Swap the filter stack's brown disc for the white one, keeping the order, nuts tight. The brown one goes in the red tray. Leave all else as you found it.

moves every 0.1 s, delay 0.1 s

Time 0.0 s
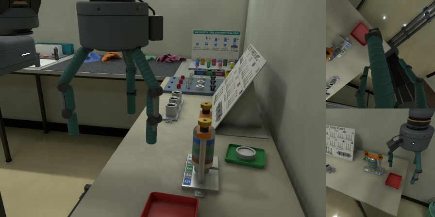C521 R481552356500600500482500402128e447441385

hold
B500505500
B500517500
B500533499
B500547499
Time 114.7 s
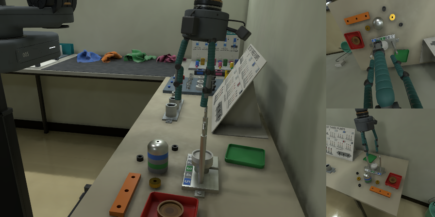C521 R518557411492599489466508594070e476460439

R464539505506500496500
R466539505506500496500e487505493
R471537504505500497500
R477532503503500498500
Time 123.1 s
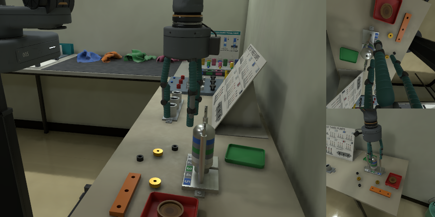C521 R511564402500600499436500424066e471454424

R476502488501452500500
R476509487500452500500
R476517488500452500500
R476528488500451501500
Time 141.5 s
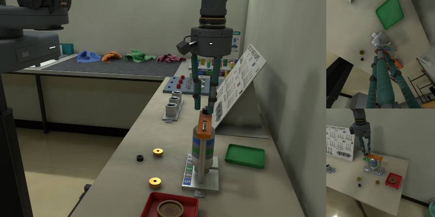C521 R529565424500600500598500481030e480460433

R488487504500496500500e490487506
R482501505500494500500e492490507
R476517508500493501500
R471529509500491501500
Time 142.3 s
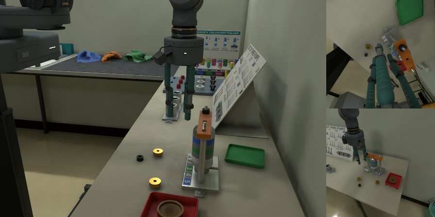C521 R511575429500600500600500501044e476454436

R474540508500492500500
R480538506500494500500
R485535504500495500500
R491527503
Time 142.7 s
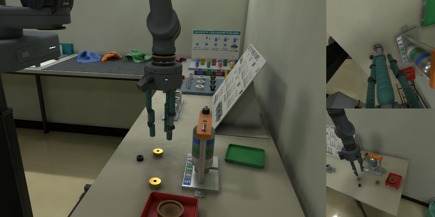C521 R499592433500600500599500513044e482463436

R496518501500499500500
R499509500500499500500
R500503500
hold
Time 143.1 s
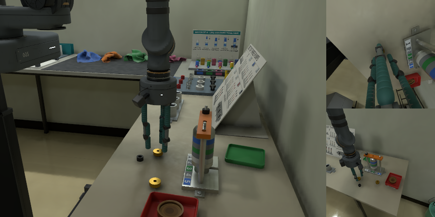C521 R497601434500600500599500516044e486470435

R500500500
hold
R500504500
R500510500
R500513500
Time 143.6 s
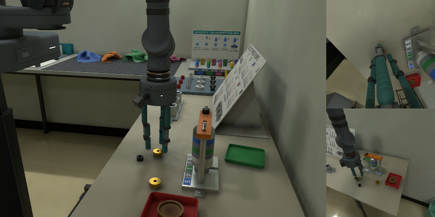C521 R497601434500600500599500516044e487470435

R500512500
R500508500
hold
hold
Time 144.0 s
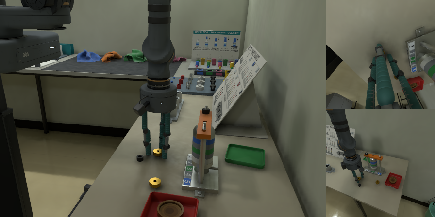C521 R497606434500600500599500516044e489475435

hold
R499500500500500500476
hold
R500500500
hold
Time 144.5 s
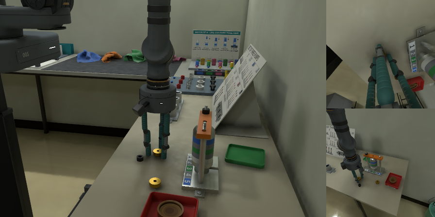C521 R497606434500600500599500516038e489475435

hold
hold
hold
R500500500500500500490
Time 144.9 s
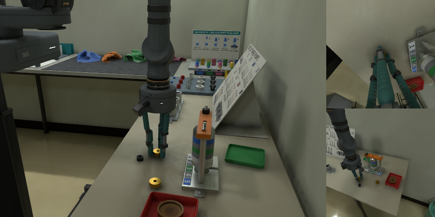C521 R497606434500600500599500516028e489475435

hold
hold
hold
hold
R500495500
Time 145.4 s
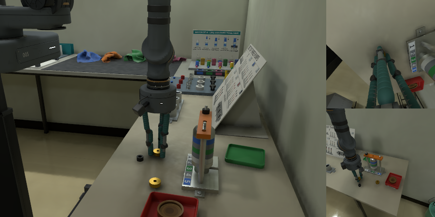C521 R497606434500600500599500516028e489475435

R500489500
R500480500
R501472500
R501466500
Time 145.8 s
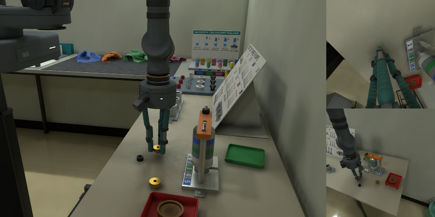C521 R497602434500600500599500516027e487471435

R500463500
R501461500
R504461499500499501500e478470499
R511461497500495501500e479475497
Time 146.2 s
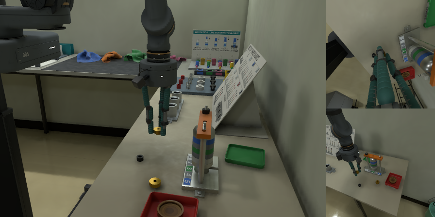C521 R497586434501600500599499516028e479457437

R519462493501492500500e481481497
R529462491501488500500e487488496
R537463490500484500500
R543469487500482500500
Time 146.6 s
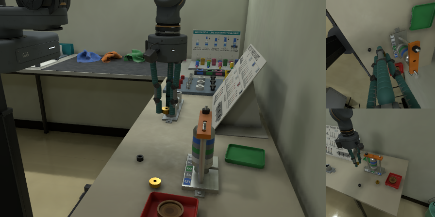C521 R504569431500600500596500527027e471448436

R544477486500482500500
R540488487500483500500
R534497490500486499500
R524505493500490499500
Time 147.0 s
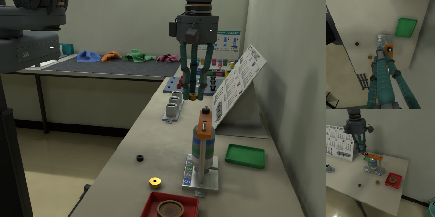C521 R521559426499600500586501551027e474452433

R515508495500494499500
R507506498500497499500
hold
hold
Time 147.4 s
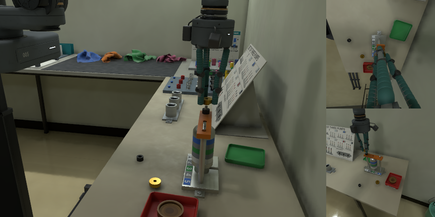C521 R528561424499600500580501560027e479458431

hold
hold
R500502499
R500503499
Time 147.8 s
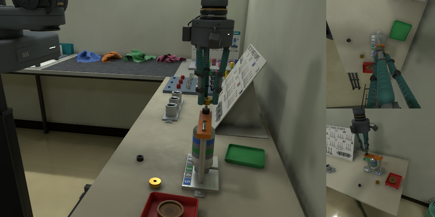C521 R529561424500600500580500560027e479458431

R500504500
R500504500
R500504500
R500503500
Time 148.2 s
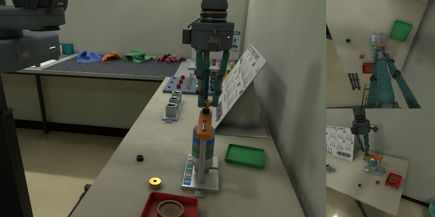C521 R529563424500600500580500560027e479459431

R500502500500500499500
hold
hold
R500501500500523500500
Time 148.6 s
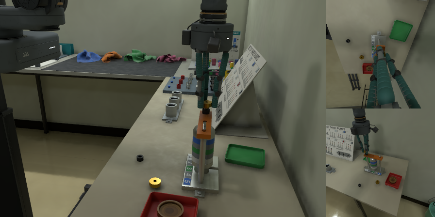C521 R529563424500600500580500560027e480459431

R500501500500547500500
R500501500500556500500
R500501500500556500500
R500501500499557500500
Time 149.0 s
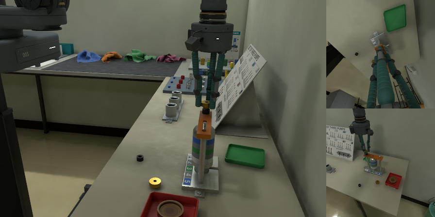C521 R529563424500600500600500500028e480459432

R500501500499557500500
R500501500500557500500
R500501500500557500500
R500501500500557500500
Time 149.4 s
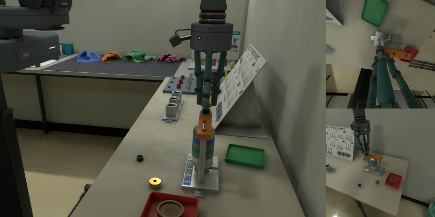C521 R529563424500600500574500432027e480459434

R500501500500557500500
R500501500500557501500
R500501500500557500500
R500501500500557500500
